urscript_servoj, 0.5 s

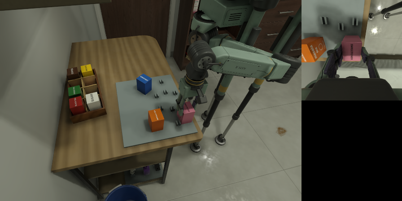R joints -119 93 70 124 76 105 -97, 427 317 885, 0 0 -100, -100 1 0, 49. Torso joints 579. Base. Camera 681 687 1410, -17 -64 -75, -97 26 1
servoj([-2.0779, 1.6223, 1.2132, 2.1696, 1.3198, 1.8349, -1.6971])
rq_move(150)
set_torso([0.579])
set_base([0.000, 0.000, 0.0000])

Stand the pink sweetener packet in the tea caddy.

servoj([-2.0325, 1.8195, 1.1859, 2.1149, 1.1550, 1.7568, -1.5202])
rq_move(154)
set_base([0.000, 0.000, 0.0001])
